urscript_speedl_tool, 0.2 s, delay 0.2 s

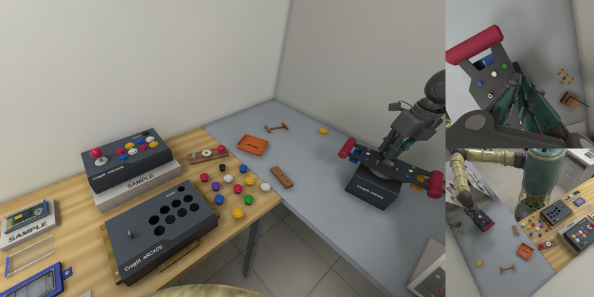R 539 421 481, -1 99 13, 100 0 7, 7. Base. Camera 575, 0 65 76, 100 0 0

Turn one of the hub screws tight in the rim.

speedl(in_tool([-0.003, 0.033, 0.000, -0.23, 0.01, 1.81]), a=5)
rq_move(246)
set_base([0.000, 0.000, 0.00])
